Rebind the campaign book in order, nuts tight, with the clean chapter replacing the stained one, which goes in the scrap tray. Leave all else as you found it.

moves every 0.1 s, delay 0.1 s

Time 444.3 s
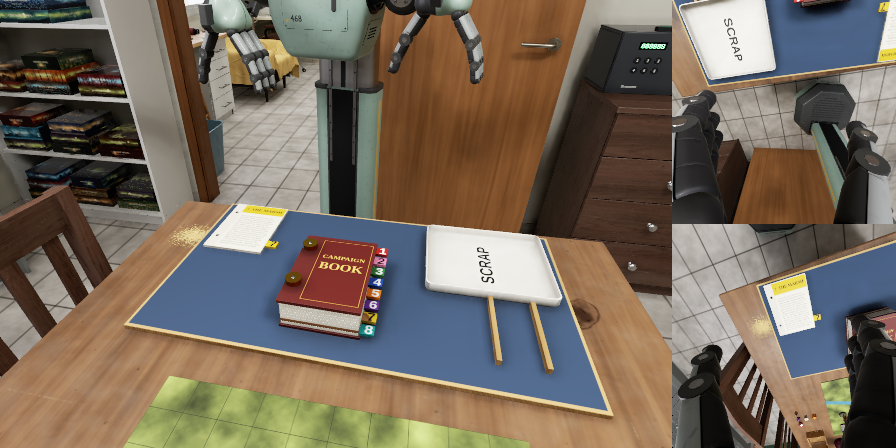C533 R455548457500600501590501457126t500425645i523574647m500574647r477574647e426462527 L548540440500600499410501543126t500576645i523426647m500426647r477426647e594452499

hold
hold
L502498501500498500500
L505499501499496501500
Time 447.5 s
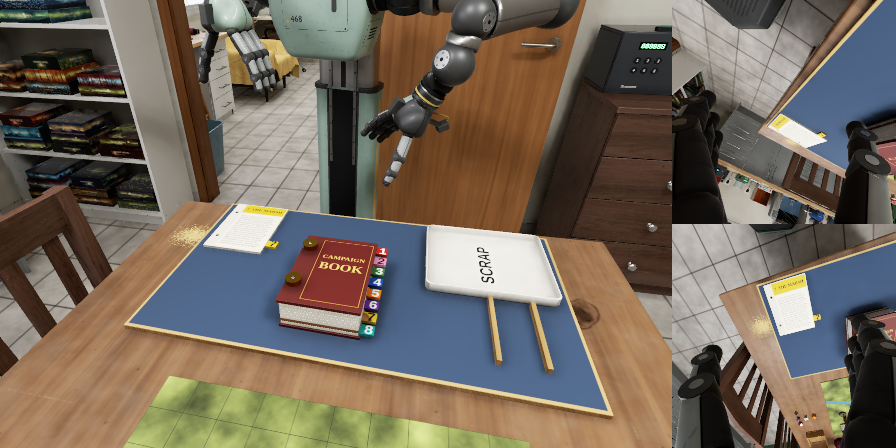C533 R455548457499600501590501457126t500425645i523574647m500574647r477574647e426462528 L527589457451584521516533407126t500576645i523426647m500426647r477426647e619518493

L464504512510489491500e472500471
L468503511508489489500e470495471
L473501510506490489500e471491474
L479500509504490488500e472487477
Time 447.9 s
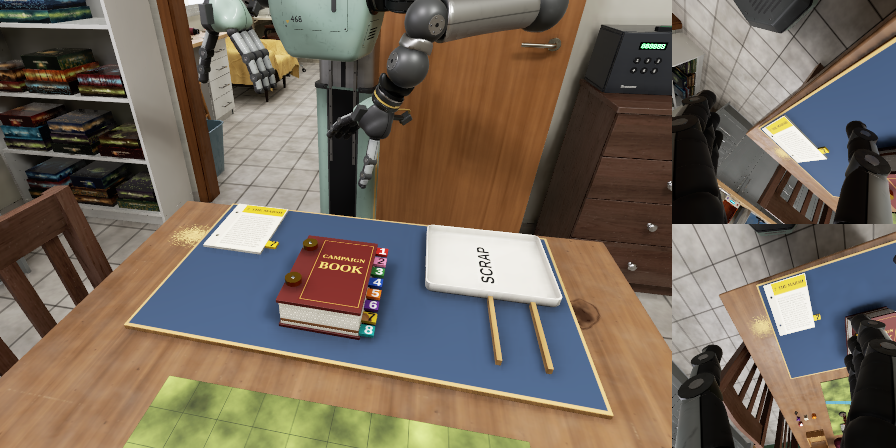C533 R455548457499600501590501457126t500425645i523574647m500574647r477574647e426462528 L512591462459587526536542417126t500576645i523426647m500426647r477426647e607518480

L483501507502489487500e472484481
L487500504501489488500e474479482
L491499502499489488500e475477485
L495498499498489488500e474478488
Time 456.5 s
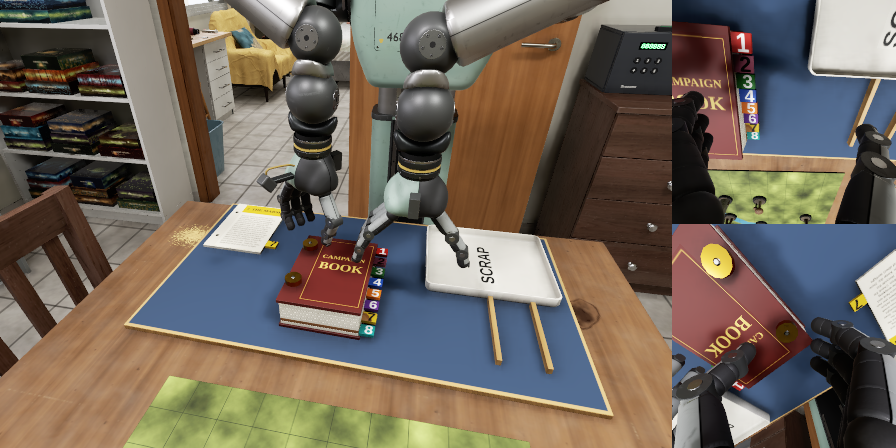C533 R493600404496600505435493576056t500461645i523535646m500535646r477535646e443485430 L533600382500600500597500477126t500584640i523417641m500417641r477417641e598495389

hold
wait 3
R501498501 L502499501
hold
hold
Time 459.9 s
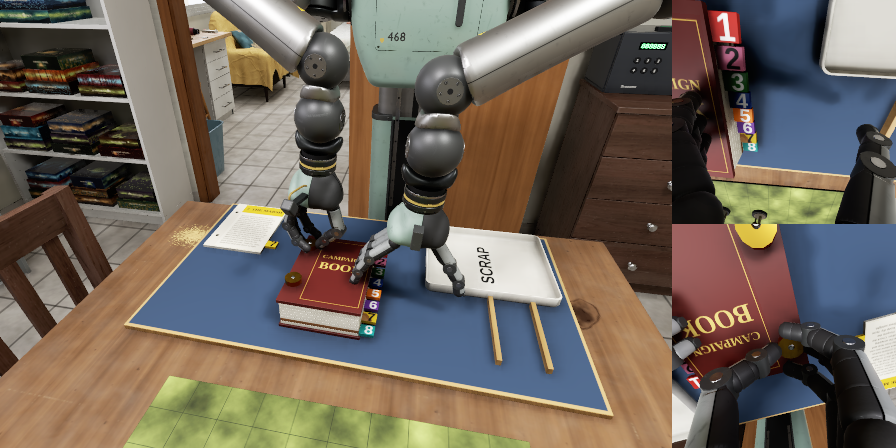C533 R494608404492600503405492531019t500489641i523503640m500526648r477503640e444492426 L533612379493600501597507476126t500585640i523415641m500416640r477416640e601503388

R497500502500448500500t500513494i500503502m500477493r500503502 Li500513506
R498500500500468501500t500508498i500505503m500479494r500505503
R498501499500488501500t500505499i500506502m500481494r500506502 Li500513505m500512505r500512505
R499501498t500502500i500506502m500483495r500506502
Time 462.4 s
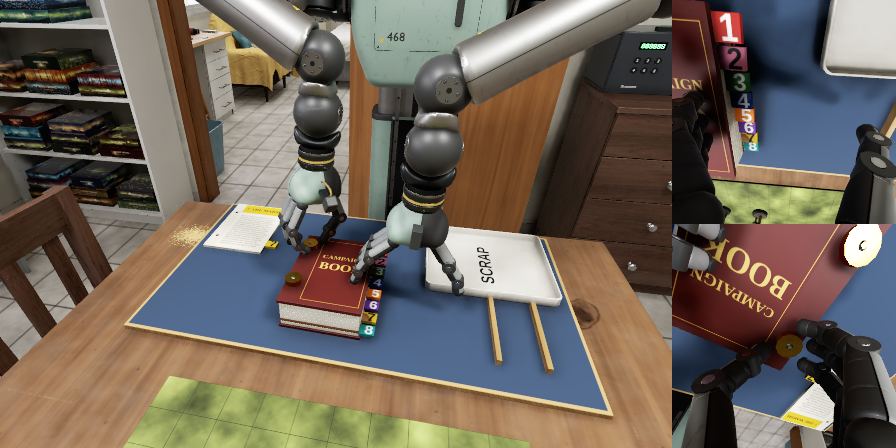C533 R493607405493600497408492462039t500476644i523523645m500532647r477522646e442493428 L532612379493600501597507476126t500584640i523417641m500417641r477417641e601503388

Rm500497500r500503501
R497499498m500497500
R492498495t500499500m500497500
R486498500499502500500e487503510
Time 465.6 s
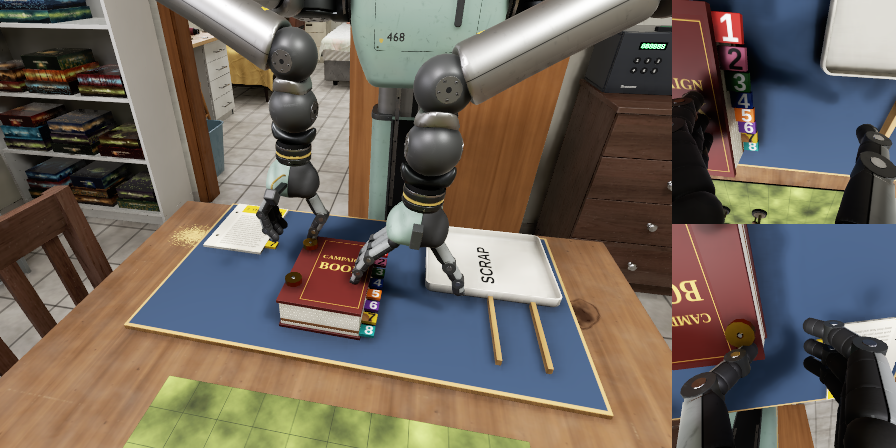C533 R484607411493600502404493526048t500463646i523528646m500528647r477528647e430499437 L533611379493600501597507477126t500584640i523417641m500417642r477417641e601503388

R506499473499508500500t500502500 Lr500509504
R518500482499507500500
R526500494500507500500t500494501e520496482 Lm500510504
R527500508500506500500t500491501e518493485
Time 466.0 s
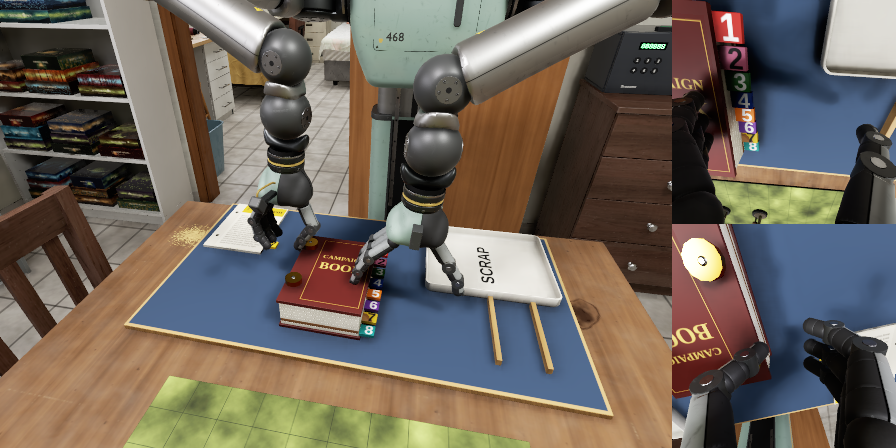C533 R482606403492600503407492537034t500476644i523528646m500528647r477528647e433500434 L532612379493600501597507476126t500584640i523417641m500417642r477418641e601503388

R523500521501505499500t500489501
R510501530502505500500t500493500
R496500526500506500500t500499500 Li500511505
R486500516500507500500t500501500
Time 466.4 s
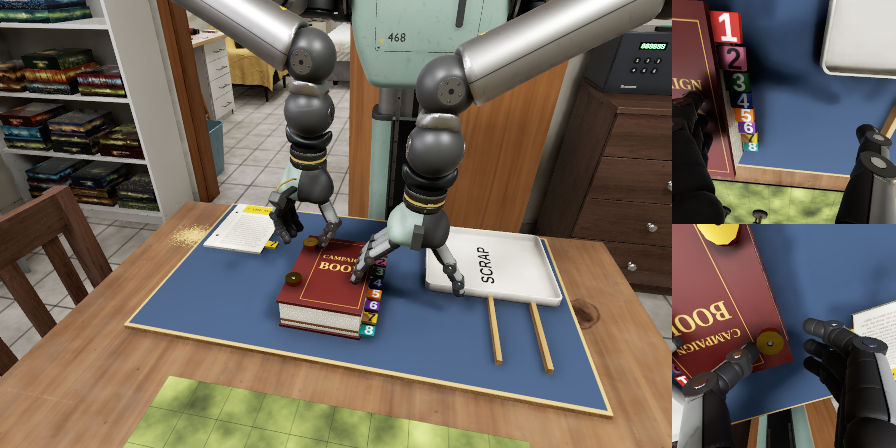C533 R490606407493600504411492545045t500466646i523528646m500528647r477528647e436498431 L533612379493600501597507476126t500584640i523417641m500417641r477417641e601503387

R480500505500507500500t500503500
R482500493500506500500t500504500
R487500481500507500500t500505499
R500500476500507500500 Lr500509505
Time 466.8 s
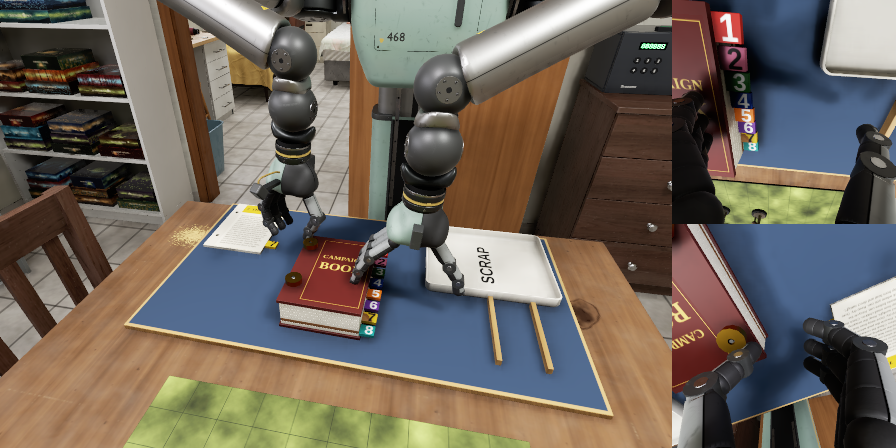C533 R483606413493600504416492554041t500469645i523528646m500528647r477528647e430499438 L533611379494600501597506477126t500584640i523417641m500417641r477417641e601503388

R513500478500507500500
R523499487500507500500
R529500500500506500500t500492502
R527500513500506499500t500489503e513500489
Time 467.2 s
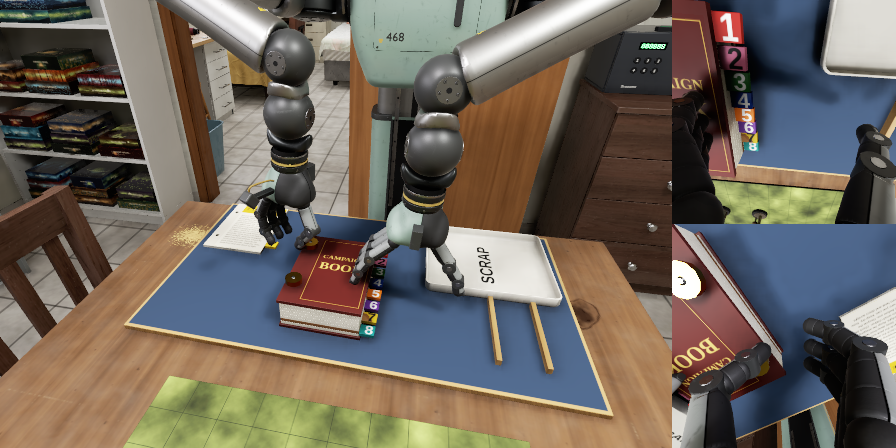C533 R483606405494600505422492562033t500478643i523528646m500528647r477528647e434499434 L533612379493600501597507476126t500584640i523417641m500417641r477417642e601503387

R521501528502505499500t500489503 Lr500509504
R504500528501505500500
R490500522500506500500t500502500
R483501510500506500500t500503500
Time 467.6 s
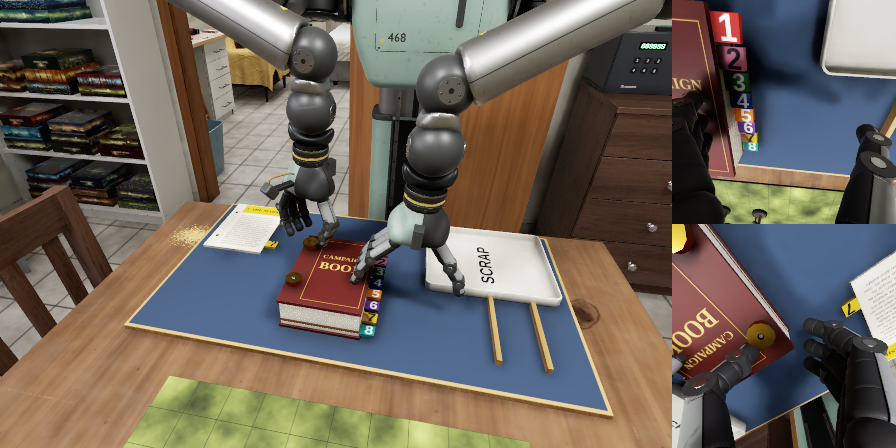C533 R491606412494600505430492571046t500464646i523528646m500528647r477528647e435500432 L533612379493600501597507476126t500584640i523417641m500417641r477417641e601503388

R479501499501507500500t500505499
R483500486500508501500t500505499
R493500477500507500500t500501500 Lr500510504
R507500477500507500500t500499500 Lm500510505
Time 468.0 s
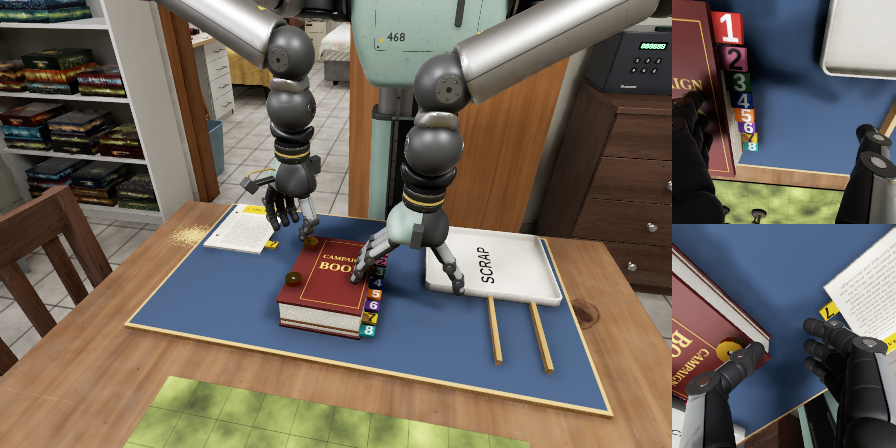C533 R483606414495600506437492577039t500472645i523528646m500528647r477528647e429500438 L533611379494600500597506477126t500584640i523417641m500417641r477417642e601503388

R519500482500507500500 Li500511505
R527499492500506500500t500494501
R531499505500506499500t500491502
R528500519501505499500t500491502 Lr500508504
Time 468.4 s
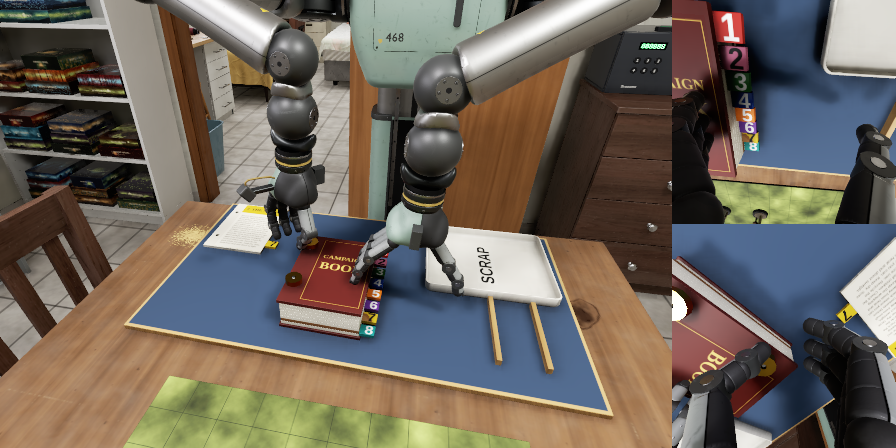C533 R485607406495600506445492583033t500477643i523528646m500528647r477528647e434501433 L532611379493600501597507476126t500584640i523418642m500418642r477418642e601503387

R512500527501505500500e500501500
R497500524500506500500t500502500
R485500517500506500500t500504499 Li500511505
R480500505500506500500t500506499
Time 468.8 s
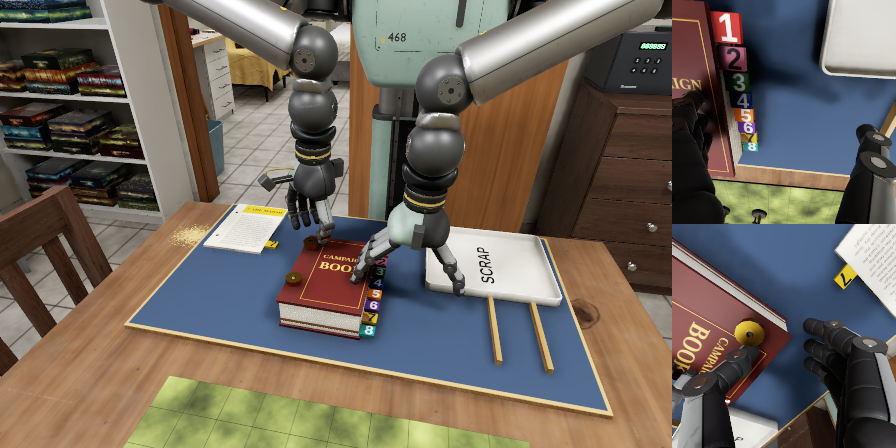C533 R493606414496600507454492589046t500464646i523528646m500528647r477528647e434501433 L533612379493600501597507476126t500584640i523417641m500417641r477417641e601503388

R478500491500507500500t500505499
R488501481500508500500t500501500
R500500476500508500500 Li500511505
R513499479500507500500 Lm500510504
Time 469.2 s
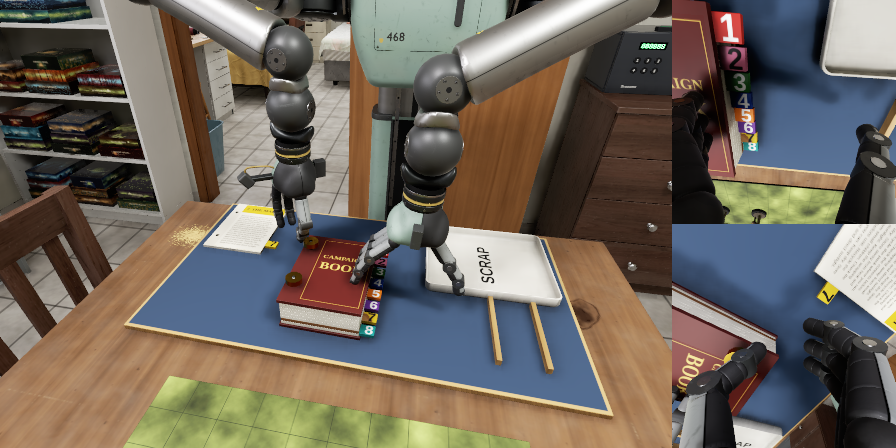C533 R485606413497600507463492593038t500473644i523528646m500528647r477528647e429502438 L533611379494600501597506477126t500584640i523417641m500417641r477417641e601503388

R524499486500506500500t500495501
R524501490500504500500t500494501 Lr500509504
R519502491t500497501
R508501491
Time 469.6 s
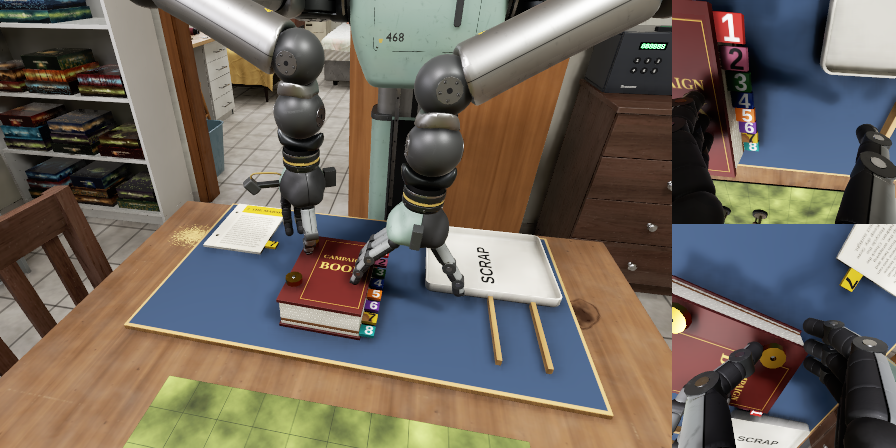C533 R491607406498600507472492596042t500469645i523528646m500528647r477528647e434502432 L533612379493600501597507476126t500584640i523418642m500418641r477417642e602503387

Rt500501500
R501500499
hold
Rt500501500
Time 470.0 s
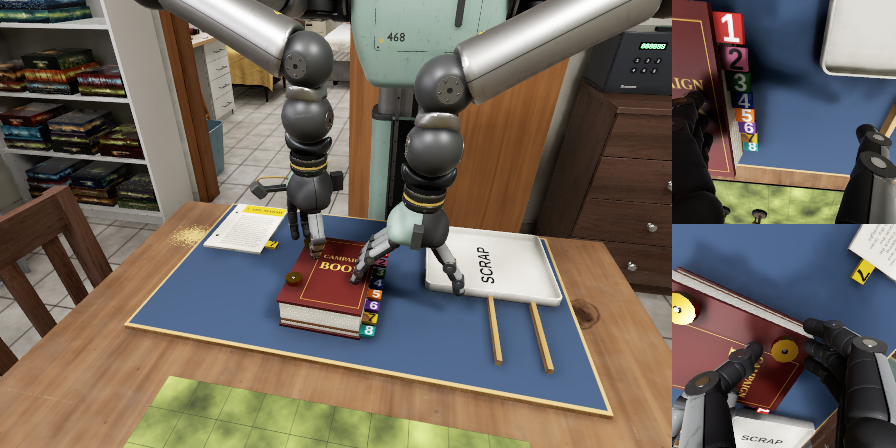C533 R492607404498600507472492596042t500469645i523528646m500528647r477528647e437503430 L533612379493600501597507476126t500584640i523417642m500417641r477417641e601503388

hold
Li500510504
R500501500
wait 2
Rt500501500r500499500 Lm500509505
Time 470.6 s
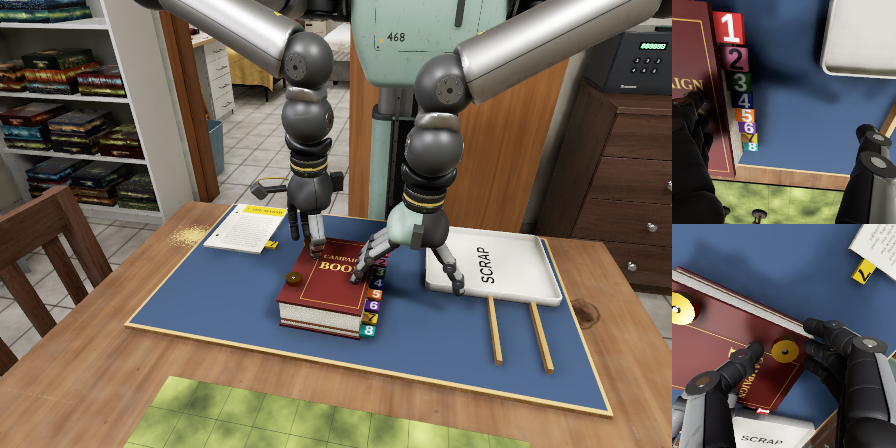C533 R492607404498600507472492596041t500470645i523528646m500528647r477528647e437503430 L533612379493600501597507476126t500584640i523418641m500417641r477417641e601503388

R501500499t500505500i500497500m500496500r500496500
Rt500508500i500493500m500493500r500492500
R502500499t500510500i500490500m500490500r500490500 Lm500509504
Rt500506500i500494500m500495500r500495500
Rt500506500i500496500m500498500r500495500 Li500509505
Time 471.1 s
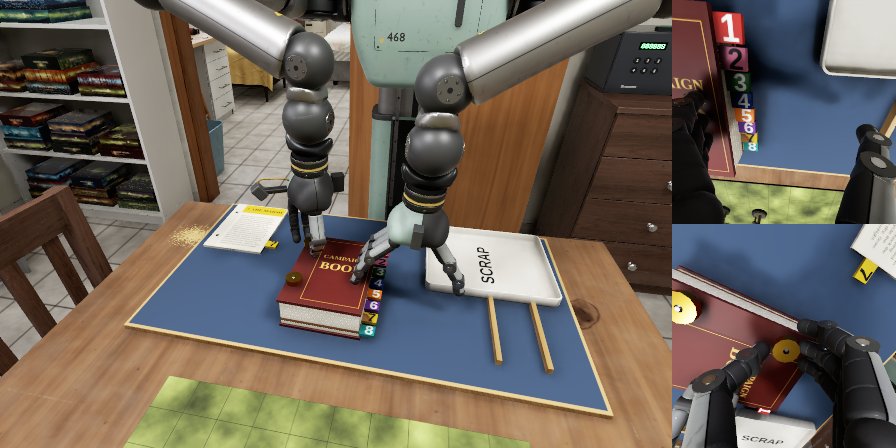C533 R493607403498600507472492596027t500478645i523520646m500522647r477520647e437503430 L533612379493600501597507476126t500584640i523417641m500417642r477417641e601503388

R501500499500498500500t500504499i500499500m500497499r500498499
R501500499500481500500t500514494i500494498m500491497r500493497e506494496
R502500500500463500500t500524488i500488496m500484495r500488495
R503499501500456500500t500526486i500487495m500482494r500487495
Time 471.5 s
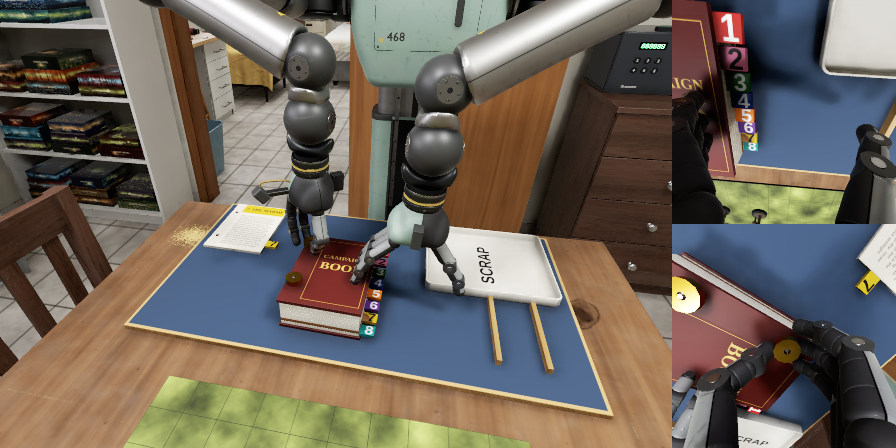C533 R493607403497600507461492592022t500482645i523517646m500522647r477516646e438502429 L533611379493600501597507476126t500584640i523417642m500417641r477417641e601503388

R502499502500455501500t500523489i500490497m500478493r500490497
R501499503500453501500t500519491i500496499m500477492r500495499e508489496 Li500510504r500509504
R500499504500453500500t500515494i500500501m500480494r500500501
R499499503500455500500t500511496i500503502m500482495r500503502
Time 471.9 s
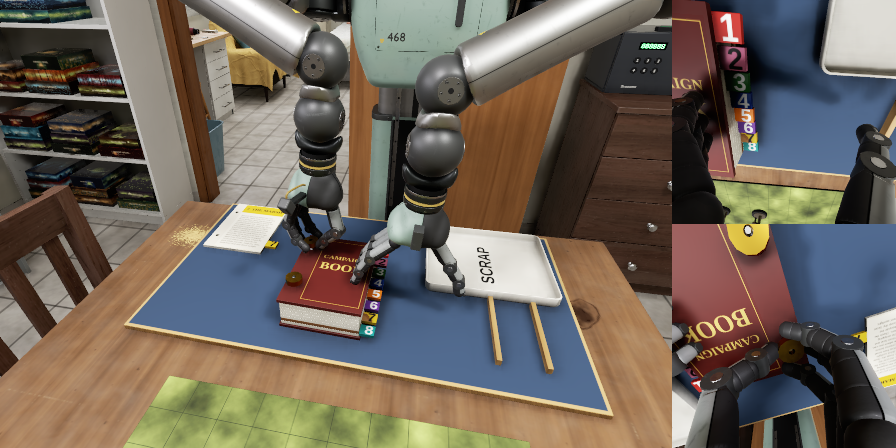C533 R494607404493600503408492538020t500487642i523505642m500525648r477503641e441498427 L533612379493600501597507476126t500584640i523417641m500417641r477417641e601503388

R499499503500454500500t500507498i500505502m500484496r500505503
R499499503500454501500t500504499i500506502m500487496r500506502
R499499502500458501500t500502500i500506502m500488497r500506502
R499497501500473500500t500501500i500506502m500490497r500505502
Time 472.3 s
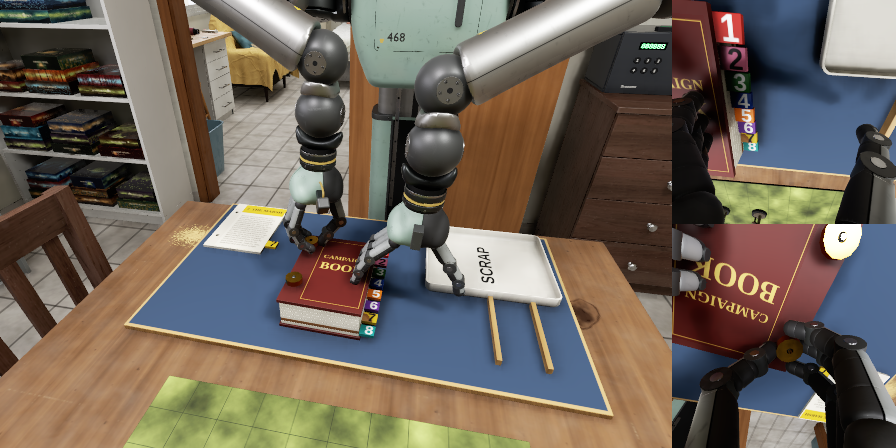C533 R494607405492600497405492471021t500484644i523510644m500523648r477509644e442495428 L533612379493600501597507476126t500584640i523417641m500417641r477417641e601503388

R499496500t500500499m500491497r500504501
R499497500i500503501m500492498r500503501
Rt500501499i500502500m500494498
Rt500505499i500501500m500492498
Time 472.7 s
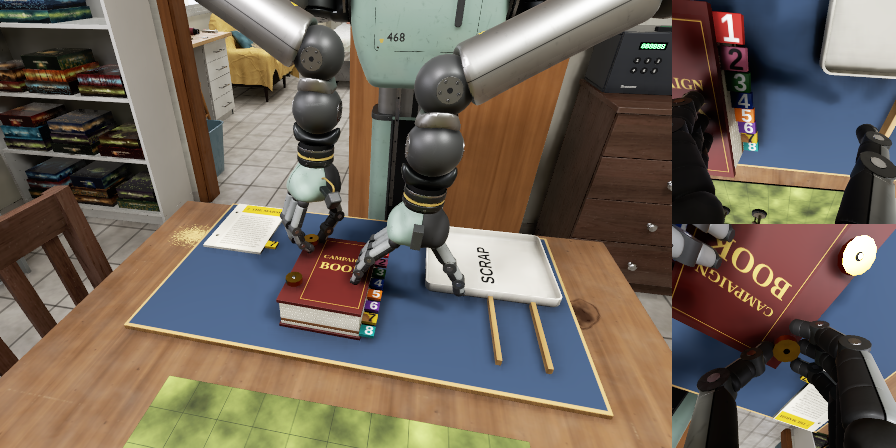C533 R493606405493600496411492456022t500481645i523515646m500521647r477513646e440494429 L533612379493600501597507476126t500584640i523417641m500417641r477417641e601503388

Rt500510497i500497499m500490497r500498499
R501498500t500516494i500494498m500487496r500494498e502496499
R501492500
R500487500t500513495m500486496
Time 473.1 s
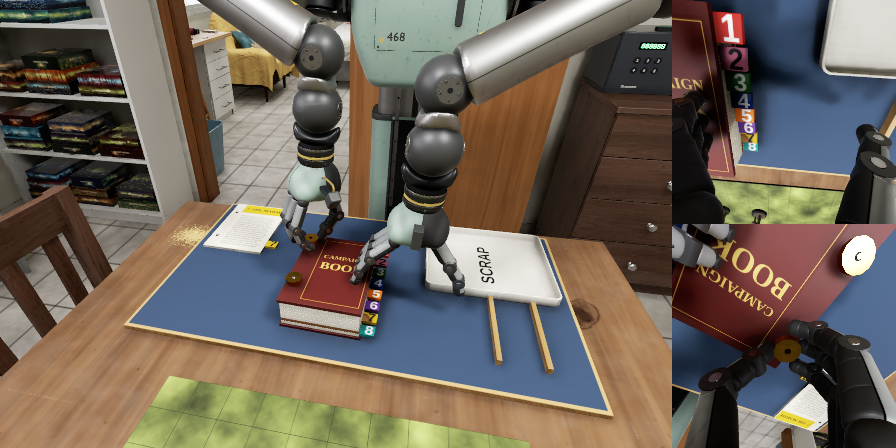C533 R493606405493600496410492456021t500483645i523513645m500522647r477512645e441493429 L533612379493600501597507476126t500584640i523417641m500417641r477417641e601503388

R495485500500504500500t500508497i500500501m500487496r500499500
R489487499500509500500t500504499i500502501m500488497r500502501
R479493497500516500500t500502499i500503501m500489497r500504501 Lm500510504
R470500496500524500500t500501500i500503501m500490497r500504501
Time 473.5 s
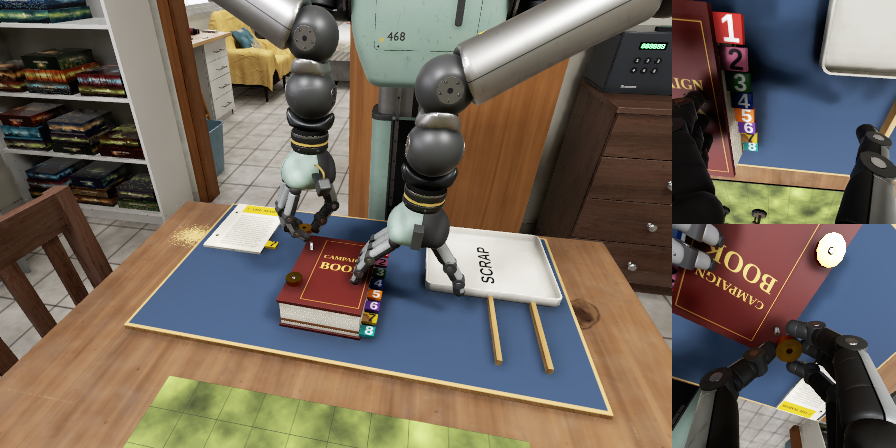C533 R491600405493600497408492462021t500484644i523511645m500523648r477508644e438490432 L533612379493600501597507476126t500584640i523417641m500417641r477417641e601503388

R462503496500530500500t500501500i500503501m500491498r500504501
R459504497500533500500i500503501m500492498
R465507497500529500500 Lm500509504
R475513498500521500500e492508508
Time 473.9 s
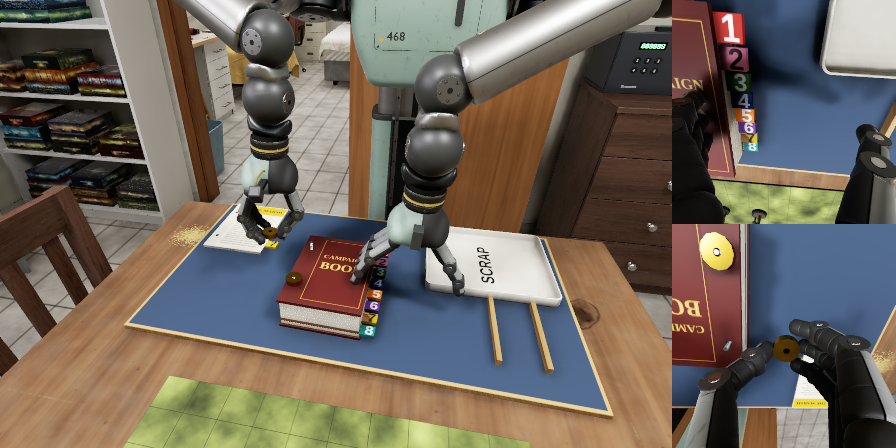C533 R473601403492600500401492510022t500481646i523515646m500521647r477513646e429492440 L533612379493600501597507476126t500584640i523417641m500417641r477417641e601503388

R487522498500511501500m500494498e496514500
R495530499e499526495 Li500509505
R499535500e501528493
R500534500500500500500e500528495 Li500509505
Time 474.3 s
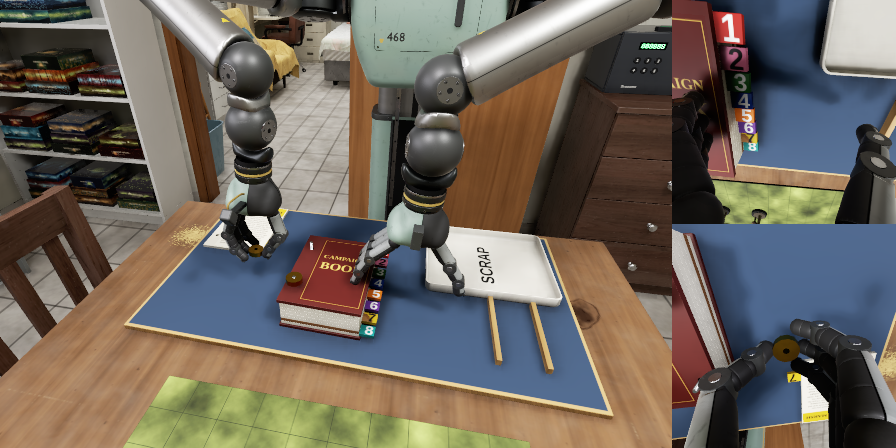C533 R468612402492600502403492524022t500481646i523515646m500521647r477513646e426499442 L533612379493600501597507476126t500584640i523417641m500417641r477417641e601503388

R501525500e500524497
R501516501e500518499 Li500509504
R501507500e502508498
hold
